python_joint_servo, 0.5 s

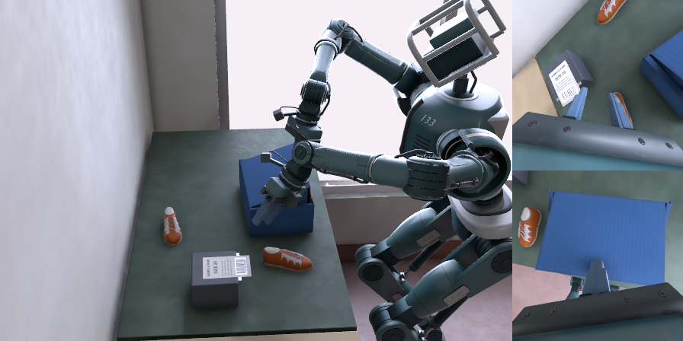R joints 121 15 -108 97 -73 69 52, 464 8 157, 23 11 -97, 42 -91 0, 0. L joints 124 45 -125 103 -99 61 11, 568 249 140, 53 7 -84, -61 -66 -44, 38. Torso joints 262. Base. Camera 639 1472 1073, -4 -84 -54, -100 5 0
right.servo_j([2.111, 0.269, -1.893, 1.687, -1.272, 1.203, 0.912])
right.gripper.move(0.000)
left.servo_j([2.172, 0.793, -2.182, 1.795, -1.727, 1.062, 0.198])
left.gripper.move(0.038)
torso.move(0.262)
base.move(0.000, 0.000, 0.000)

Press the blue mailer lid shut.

right.servo_j([2.055, 0.265, -1.966, 1.786, -1.383, 1.097, 1.022])
left.servo_j([1.932, 1.219, -2.143, 2.022, -2.545, 0.808, -0.186])
torso.move(0.261)
